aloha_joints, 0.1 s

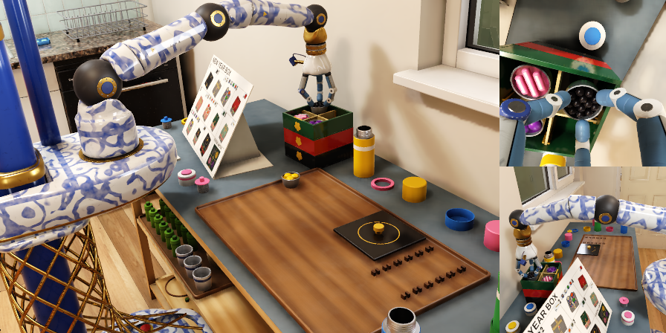R joints -10 70 -20 35 19 75 9, 715 46 167, 3 0 -100, 98 -18 3, 36, tips 0 -24 146, 23 13 147, -23 13 146. Torso joints 555. Base. Camera -187 -1277 725, 40 81 -43, 88 -47 -8
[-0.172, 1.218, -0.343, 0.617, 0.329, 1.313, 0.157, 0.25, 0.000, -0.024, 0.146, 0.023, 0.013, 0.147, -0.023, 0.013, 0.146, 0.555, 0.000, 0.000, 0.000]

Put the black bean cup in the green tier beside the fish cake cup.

[-0.171, 1.239, -0.338, 0.621, 0.330, 1.290, 0.156, 0.15, 0.000, -0.017, 0.143, 0.010, 0.006, 0.141, -0.011, 0.006, 0.141, 0.555, 0.000, 0.000, 0.000]
